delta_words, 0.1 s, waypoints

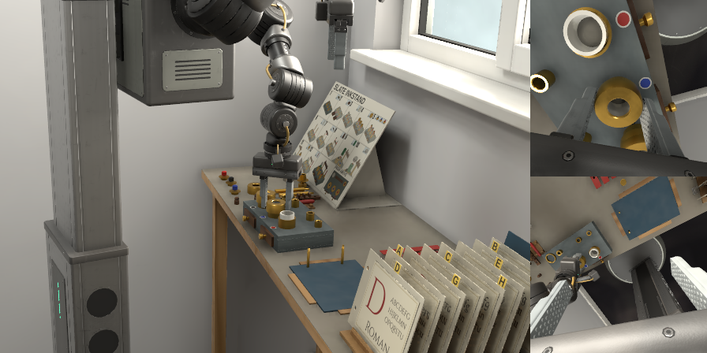R 151 244 1580, 0 100 0, 2 0 -100, 110. L 43 627 1762, 0 100 0, -97 0 26, 48. Base. Camera 701, 1 30 95, 100 -3 0

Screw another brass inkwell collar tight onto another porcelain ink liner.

R right 0 tipaway 0 L right 0 tipaway 0 open 9 B500500500
